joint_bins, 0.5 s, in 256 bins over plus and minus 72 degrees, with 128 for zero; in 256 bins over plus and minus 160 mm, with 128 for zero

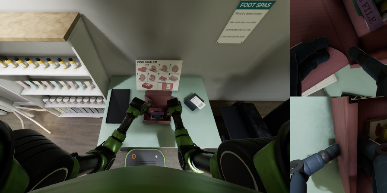R joints -4 -1 83 -28 -85 -82, 447 -217 36, 1 21 -98, 2 98 21, 1, tips 0 -4 139, 12 14 147, -12 14 146. L joints -28 -1 95 1 -89 -14, 487 -27 130, 53 -47 -71, -52 48 -71, 27, tips 0 23 145, 12 -23 147, -12 -20 146. Torso joints 787. Base. Head 0 60. Camera 93 0 976, 50 0 -87, 0 -100 0

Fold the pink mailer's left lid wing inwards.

128 128 128 128 128 128 0 128 128 128 128 128 128 128 128 128 127 131 125 128 128 132 59 128 128 128 128 128 128 128 126 129 128 128 128 128 128 128
